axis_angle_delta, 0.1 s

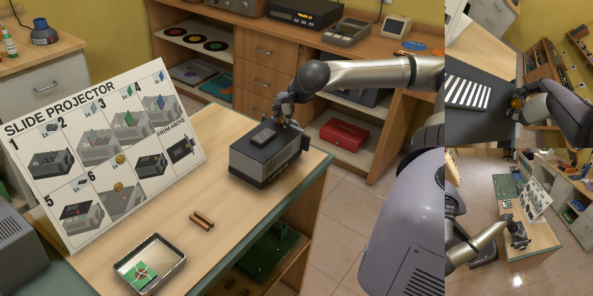R 448 -353 918, -2 1 -100, 80 -60 -2, 21, tips 12 24 104, 21 56 105, 6 59 105, -8 34 54. Base. Camera 101 423 1483, 45 -65 -62, -82 -57 0

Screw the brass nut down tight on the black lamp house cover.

position: 0.1 -0.2 0.1; rotation: -0.03 -0.02 -1.00 39.0; gripper: 0.6; thumb: 0.2 0.8 -0.2; index: -0.2 -0.7 -0.1; middle: 0.0 -0.4 -0.1; ring: 0.0 0.0 -0.2
base: 0.0 0.0 0.0
